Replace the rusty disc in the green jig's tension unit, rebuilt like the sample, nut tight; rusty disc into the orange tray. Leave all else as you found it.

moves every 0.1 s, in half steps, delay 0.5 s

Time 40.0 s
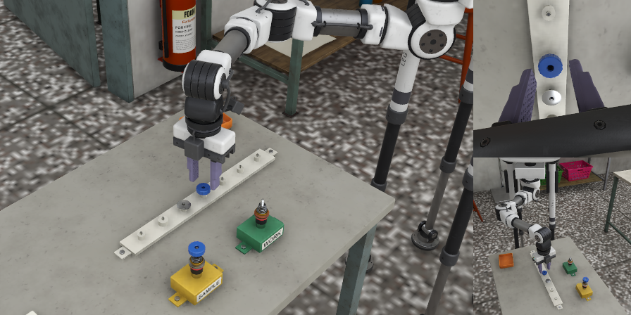C538 R489714505504600498583496444038e524664587

R507486494496520491500
R507488494496520491500
R507490494496520491500
R507490494498522490500
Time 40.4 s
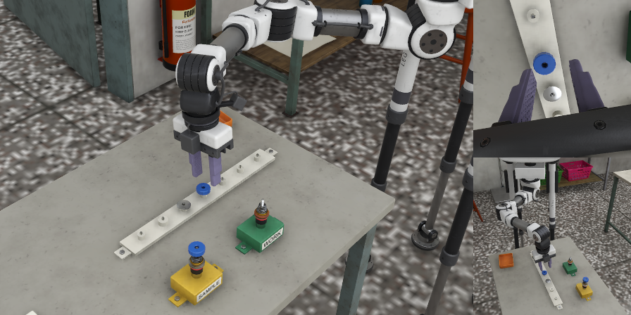C538 R490711504509599495574490433038e524664587

R508490492498522490500
R508490492496522493500e499512504
R508490492496520493500e499510504
R509492494496520491500
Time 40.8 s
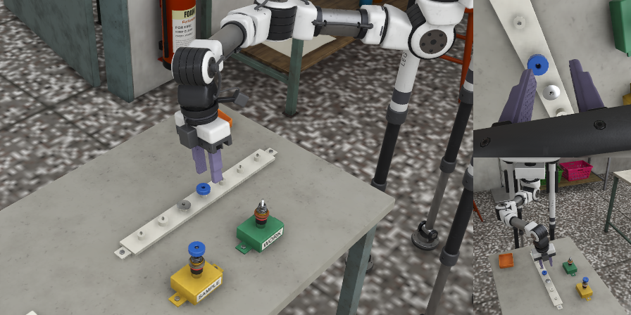C538 R491708502515598490560483422038e524664587

R508492492496522491500
R507492492496522491500
R507492492498520490500
R508492492498520490500
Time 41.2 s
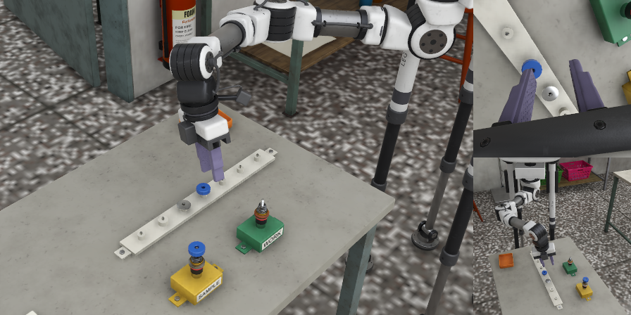C538 R493706501519597485546478414038e523666588

R508492492496522491500
R507492494496522491500
R507494494496522491500
R508494492496520491500
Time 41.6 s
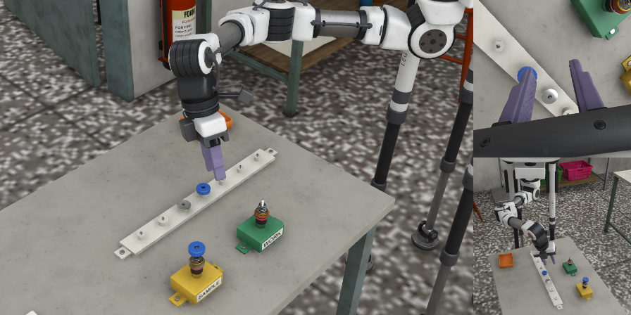C538 R495704499523595480530473409038e523666589

R508494492496520491500
R508494492496522491500
R507494492496522491500
R507494492498520492500
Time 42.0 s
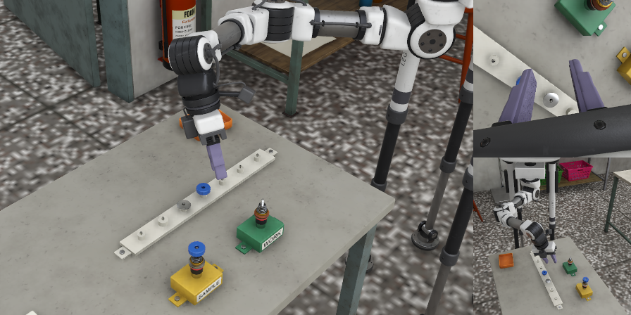C538 R496703498525593474516470406038e523667590

R508494492498520492500
R508494492496522491500
R507494492496522491500
R507494492496522491500
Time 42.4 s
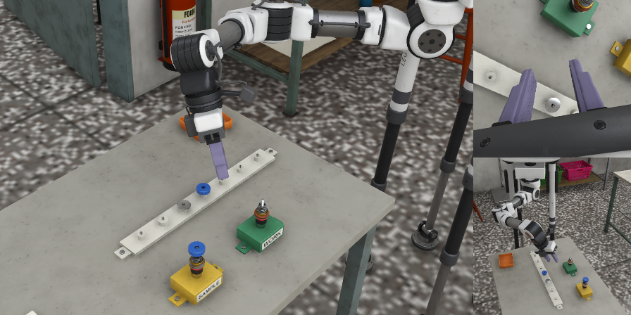C538 R498701496527590467497466406038e523669593

R508496492496520491500
R508496492496520491500
R507496492496520491500
R507496492496522491500
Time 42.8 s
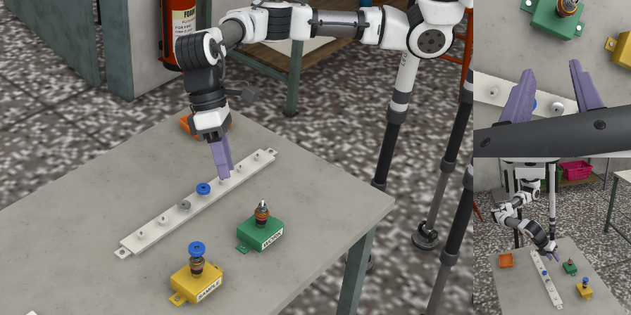C538 R499700494526588461480465408038e523670596

R507496492496522491500
R508496492498522490500
R507496492498520492500
R507496492496520493500
